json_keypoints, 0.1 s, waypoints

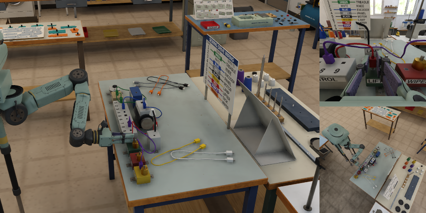R 770 -137 78, 99 11 -13, 11 -99 0, 18. Base. Camera 683 -1609 1060, 14 86 -49, 99 -15 1
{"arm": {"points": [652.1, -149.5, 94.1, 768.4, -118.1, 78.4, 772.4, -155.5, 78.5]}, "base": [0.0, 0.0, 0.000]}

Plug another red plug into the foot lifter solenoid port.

{"arm": {"points": [652.7, -147.9, 80.3, 769.8, -122.4, 64.9, 772.6, -150.5, 65.4]}, "base": [0.6, -0.4, 0.000]}
